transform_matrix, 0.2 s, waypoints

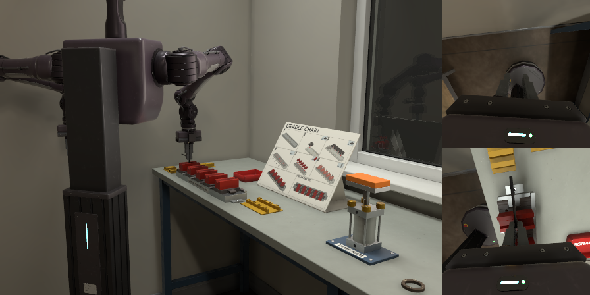R 538 -64 98, 0 0 -100, 68 -74 0, 4. L 285 370 141, 0 0 -100, 57 -82 0, 26. Base. Camera -1213 -740 471, 94 28 -17, 29 -96 0
right matrix: 0.736 0.677 0.003 0.538 0.677 -0.736 -0.001 -0.064 0.002 0.003 -1.000 0.098; gripper: 0.004
left matrix: 0.822 0.570 -0.005 0.285 0.570 -0.822 0.002 0.370 -0.003 -0.005 -1.000 0.141; gripper: 0.026
base: 0.000 0.000 0.000

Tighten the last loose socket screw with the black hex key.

right matrix: 0.365 0.931 0.002 0.537 0.931 -0.365 0.000 -0.063 0.001 0.002 -1.000 0.098; gripper: 0.000
